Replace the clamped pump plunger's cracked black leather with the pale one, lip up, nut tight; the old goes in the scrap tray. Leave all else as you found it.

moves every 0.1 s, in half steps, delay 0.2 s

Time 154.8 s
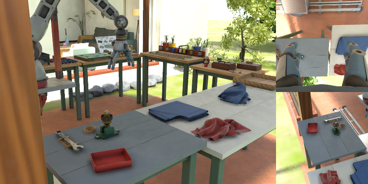C517 R474579639499600500577501564126t518426647i518574647m482574647r482426647e400460625

hold
R491508485t500504500i500496500m500496500r500504500
R478520464t500507500i500493500m500493500r500507500
R464530443t500510500i500490500m500490500r500510500
R456538428t500510500i500490500m500490500r500510500
R452544420t500509500i500490500m500490500r500510500
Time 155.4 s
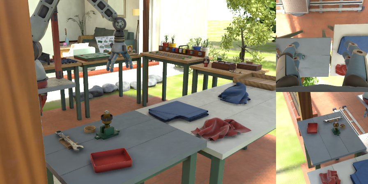C517 R470583632499600500577500564117t518433647i518567647m482567647r482434647e399459623

R450546418t500507500i500489500m500489500r500511500
R449544420t500505500i500489500m500489500r500511500
R448544419t500505500i500489500m500489500r500511500
R449544420t500506500i500489500m500489500r500511500
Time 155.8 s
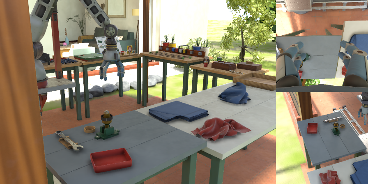C517 R459592615500600500577500564094t518443647i518554647m482554647r482446647e398458615

R450544418t500507500i500489500m500489500r500511500
R450544418t500508500i500489500m500489500r500511500
R450544418t500509500i500489500m500489500r500511500
R449544420t500509500i500488500m500488500r500512500
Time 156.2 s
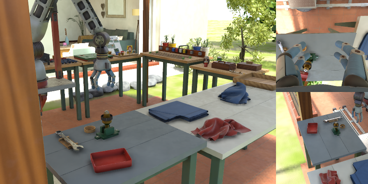C517 R448602597500600501577500564073t518451647i518541647m482541647r482459647e399459607

R449544420t500509500i500488500m500488500r500512500
R450544418t500509500i500488500m500488500r500512500
R450544418t500509500i500494500m500494500r500506500
R449544420497502500500t500510500i500495500m500495500r500505500
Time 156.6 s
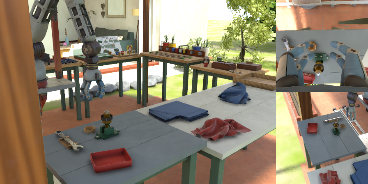C517 R438612580500600501577500564049t518463647i518527647m482527647r482473647e402463594

R449544420t500511500
R450544418t500505499i500492498m500492498r500508498
R450544418t500514495i500478492m500478492r500522492
R449544420t500503500i500501500m500501500r500499500
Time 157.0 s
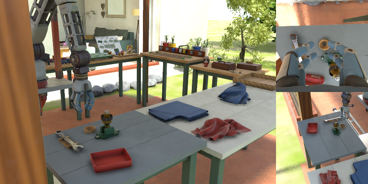C517 R427621563500600500577500564031t518474647i518522647m482522647r482478647e403468579

R449544420t500501501
R452542422
R457536432
R466528447
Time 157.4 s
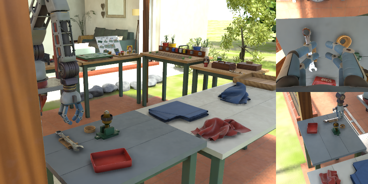C517 R416631546500600500577500564027t518478647i518521646m482521646r482479646e400476562

R478520464
R488512480
hold
hold
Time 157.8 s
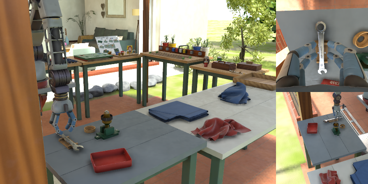C517 R411635537500600500577500564029t518477647i518522647m482522647r482478647e398481554

R500500500
hold
R499502502
R499516504
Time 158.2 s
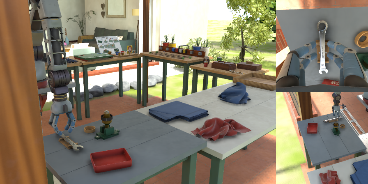C517 R410635537500600500577500564029t518477647i518522647m482522647r482478647e398481554

R498528506
R499534504
R499532502
R500524500
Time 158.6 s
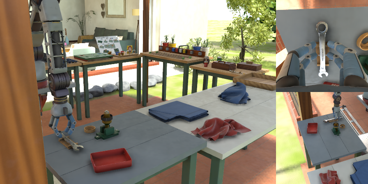C517 R410641538500600500577500564029t518477647i518522647m482522647r482478647e400485552

R499512502
hold
hold
Rt500501500i500499500m500499500r500501500
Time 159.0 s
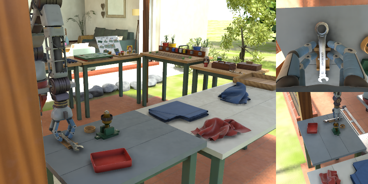C517 R410644538500600500577500564029t518478647i518522647m482522647r482478647e401488550

R501500498t500504500i500496500m500496500r500504500
Rt500505500i500495500m500495500r500505500
Rt500505500i500495500m500495500r500505500
Rt500505500i500495500m500495500r500505500
Rt500505500i500495500m500495500r500505500
Rt500505500i500495500m500495500r500505500
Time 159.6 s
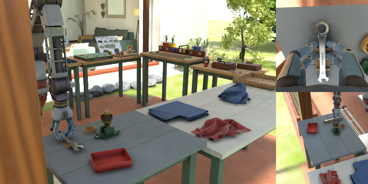C517 R410644538500600500577500564019t518483647i518518647m482518647r482482647e401488550

Rt500505498i500492497m500492497r500508497
R500502500t500513494i500480491m500480491r500519491
Rt500520489i500470484m500470484r500529484
Rt500521489i500470483m500470483r500530483
